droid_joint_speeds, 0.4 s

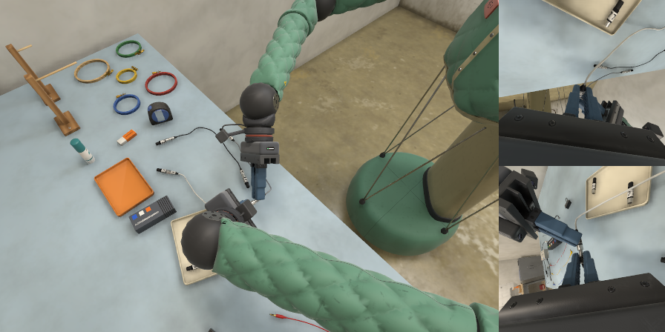R joints 75 -6 -84 79 -89 44 40, 665 510 920, -13 78 -61, 53 -47 -70, 9. L joints 101 78 -111 93 133 -79 48, 685 549 921, -12 -65 -75, 69 -60 40, 10. Torso joints 612. Camera 604 818 1527, 13 -53 -84, -98 -19 -3

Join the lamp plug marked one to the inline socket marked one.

[-0.11, 0.00, 0.09, -0.05, 0.14, -0.02, -0.13, 1.00, 0.00, 0.00, 0.00, 0.00, 0.00, 0.00, 0.00, 1.00, 0.000]
